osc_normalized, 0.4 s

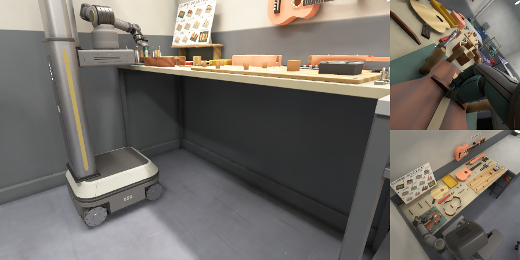R 378 175 845, 0 -8 -100, -2 -100 8, 4, tips 13 31 105, 18 47 106, 4 48 106. Base. Camera -372 -1310 877, 58 75 -32, 79 -62 -1

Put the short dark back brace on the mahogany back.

[0.000, -0.005, 0.001, 0.054, -0.001, -0.001, 1.00, 0.000, 0.000, 0.000, 0.000, 0.000, 0.000, 0.000, 0.000, 0.000, 0.000, 0.000, 0.000]
